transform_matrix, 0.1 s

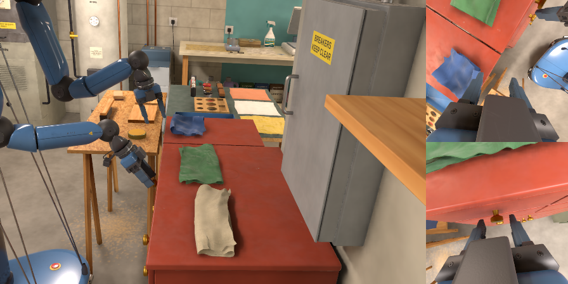R 531 -76 863, 61 0 -79, 0 -100 0, 54. L 530 149 1009, 27 -1 -96, -91 -33 -25, 59. Base. Camera 642 -1262 1530, 8 91 -40, 100 -6 6
right matrix: 0.789 -0.003 0.615 0.531 -0.001 -1.000 -0.003 -0.076 0.615 0.002 -0.789 0.863; gripper: 0.054
left matrix: 0.319 -0.908 0.271 0.530 -0.943 -0.334 -0.007 0.149 0.097 -0.253 -0.963 1.009; gripper: 0.059
base: 0.000 0.000 0.000

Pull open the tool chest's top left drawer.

right matrix: 0.789 -0.003 0.614 0.537 -0.002 -1.000 -0.003 -0.077 0.614 0.001 -0.789 0.853
left matrix: 0.319 -0.908 0.270 0.530 -0.943 -0.334 -0.007 0.149 0.097 -0.252 -0.963 1.008
